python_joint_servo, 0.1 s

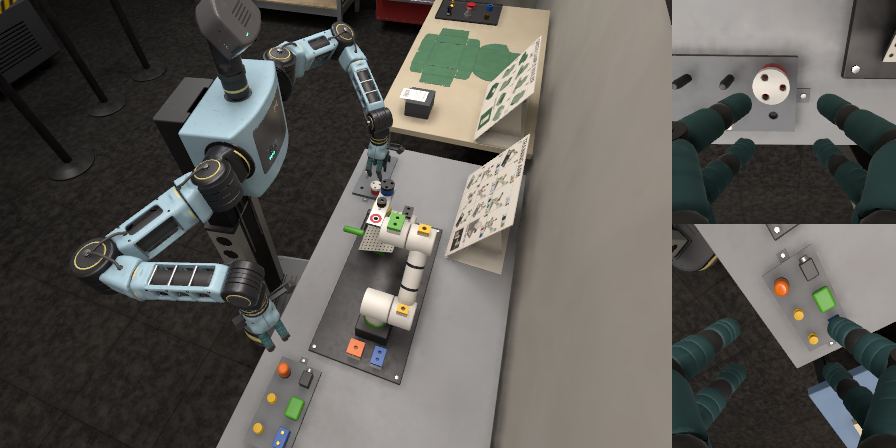R joints 98 131 -94 137 -92 95 -134, 220 -459 1075, 0 0 -100, 76 -64 0, 58, tips 18 -37 131, 19 37 131, -19 37 131, -19 -37 131. L joints 79 67 -112 118 -110 64 -43, 369 266 896, 0 -1 -100, -16 -99 1, 43, tips 19 30 131, 19 -30 131, -19 -30 131, -19 30 131. Torso joints 805. Base. Camera 486 -735 1896, -17 58 -80, 98 21 -6
right.servo_j([1.705, 2.286, -1.637, 2.383, -1.602, 1.654, -2.343])
right.gripper.move(0.058)
right.move_thumb(0.018, -0.037, 0.131)
right.move_index(0.019, 0.037, 0.131)
right.move_middle(-0.019, 0.037, 0.131)
right.move_ring(-0.019, -0.037, 0.131)
left.servo_j([1.373, 1.166, -1.948, 2.055, -1.920, 1.122, -0.747])
left.gripper.move(0.043)
left.move_thumb(0.019, 0.030, 0.131)
left.move_index(0.019, -0.030, 0.131)
left.move_middle(-0.019, -0.030, 0.131)
left.move_ring(-0.019, 0.030, 0.131)
torso.move(0.805)
base.move(0.000, 0.000, 0.000)

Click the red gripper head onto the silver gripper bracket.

right.move_thumb(0.018, -0.038, 0.131)
right.move_middle(-0.019, 0.038, 0.131)
right.move_ring(-0.019, -0.038, 0.131)
left.servo_j([1.308, 1.154, -1.991, 1.977, -1.977, 1.019, -0.770])
